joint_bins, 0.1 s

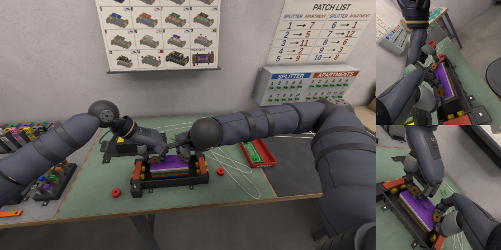R joints 91 49 -92 133 53 -84 84, 458 -138 97, 0 0 -100, 100 3 0, 16, tips 15 32 124, 24 64 125, 6 63 125, -9 40 59, -21 40 53. L joints 75 21 -70 91 95 -73 -32, 487 -39 97, -1 1 -100, 14 99 1, 16, tips 16 -32 124, 23 -63 125, 6 -63 125, -9 -41 58, -21 -40 53. Torso joints 647. Base. Head -20 39. Camera 130 -30 520, 73 -27 -62, -35 -94 0

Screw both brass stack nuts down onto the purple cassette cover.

131 113 124 121 137 104 169 4 128 128 128 128 128 128 128 128 128 128 128 128 128 128 128 131 116 127 107 142 107 85 3 128 128 128 128 128 128 128 128 128 128 128 128 128 128 128 128 128 128 128 128 128
